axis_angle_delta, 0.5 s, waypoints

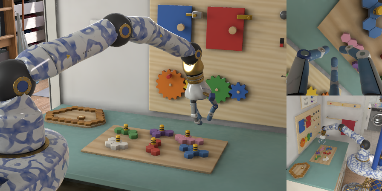R 664 -343 97, 20 -15 -97, -27 94 -20, 27, tips 0 -22 147, 19 11 147, -18 11 147. Base. Camera -831 -682 641, 90 34 -29, 35 -94 0

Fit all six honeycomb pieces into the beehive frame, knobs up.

position: -0.9 5.2 0.1; rotation: 0.05 0.11 0.99 3.9; gripper: 2.8; thumb: 0.0 0.0 0.1; index: 0.0 -0.1 0.0; middle: 0.0 0.0 0.0
